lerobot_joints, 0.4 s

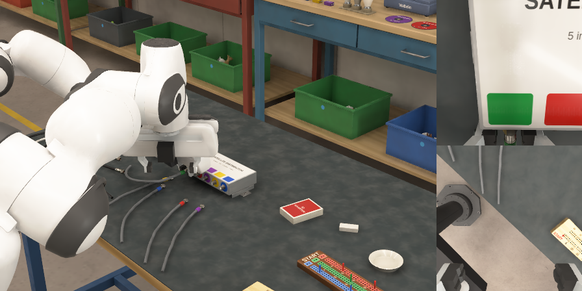R joints 127 -34 -87 108 -33 70 -188, 586 -97 269, 5 10 -99, 84 -54 -1, 80. L joints 4 41 3 89 -11 39 26, 796 280 36, 19 6 -98, 20 -98 -2, 21. Camera 48 -1336 968, 42 80 -44, 88 -48 -3
{"right_j1.pos": 126.8, "right_j2.pos": -33.5, "right_j3.pos": -87.2, "right_j4.pos": 108.1, "right_j5.pos": -33.1, "right_j6.pos": 70.2, "right_j7.pos": -188.3, "right_grip.pos": 100, "left_j1.pos": 4.0, "left_j2.pos": 40.9, "left_j3.pos": 3.4, "left_j4.pos": 89.3, "left_j5.pos": -10.6, "left_j6.pos": 39.5, "left_j7.pos": 25.6, "left_grip.pos": 26}

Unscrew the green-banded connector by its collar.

{"right_j1.pos": 126.6, "right_j2.pos": -33.5, "right_j3.pos": -87.0, "right_j4.pos": 108.3, "right_j5.pos": -33.1, "right_j6.pos": 70.1, "right_j7.pos": -188.3, "right_grip.pos": 100, "left_j1.pos": 16.2, "left_j2.pos": 45.3, "left_j3.pos": -6.9, "left_j4.pos": 80.5, "left_j5.pos": -24.2, "left_j6.pos": 53.7, "left_j7.pos": 35.3, "left_grip.pos": 8}
